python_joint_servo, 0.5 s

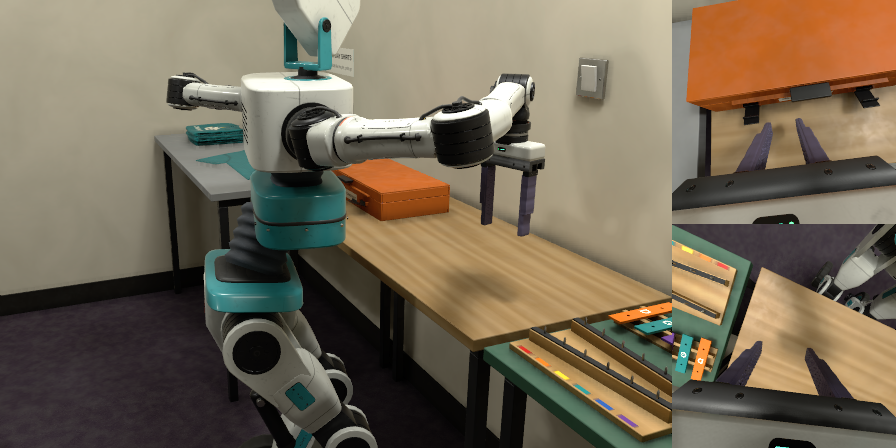R joints 104 57 -93 112 -79 96 28, 416 -257 162, 0 0 -100, -45 89 0, 80. L joints 86 146 -100 127 90 -52 -9, 190 566 64, 45 9 -89, 20 -98 0, 44. Torso joints 297. Base. Camera -155 -1478 576, 18 94 -30, 98 -19 -1
right.servo_j([1.822, 0.996, -1.615, 1.950, -1.380, 1.674, 0.495])
right.gripper.move(0.080)
left.servo_j([1.502, 2.554, -1.739, 2.221, 1.568, -0.902, -0.160])
left.gripper.move(0.044)
torso.move(0.297)
base.move(0.000, 0.000, 0.000)

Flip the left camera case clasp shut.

right.servo_j([1.817, 0.998, -1.617, 1.953, -1.385, 1.669, 0.496])
left.servo_j([1.507, 2.482, -1.858, 1.969, 1.695, -0.775, -0.418])
left.gripper.move(0.008)
torso.move(0.300)
